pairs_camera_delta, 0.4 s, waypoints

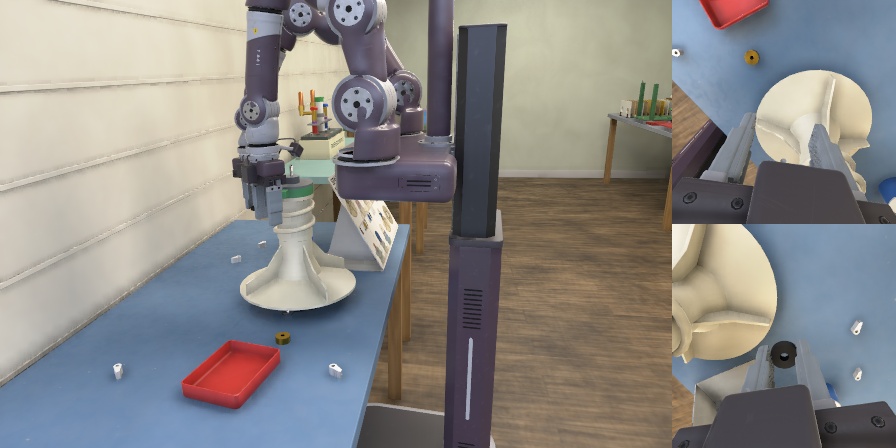R -212 -52 1332, 4 96 29, -89 -10 45, 25. L -144 -17 1079, 4 96 28, -55 -22 80, 56. Base. Camera 548, -4 -96 -29

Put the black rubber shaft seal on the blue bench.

R: position x=-22 y=+107 z=+62 rotation rx=-1.5 ry=-42.2 rz=-12.1 grip=-25 | L: position x=+9 y=-90 z=+49 rotation rx=+0.3 ry=+5.8 rz=+1.3 | base forward=+0 left=+0 turn_left=+0.0
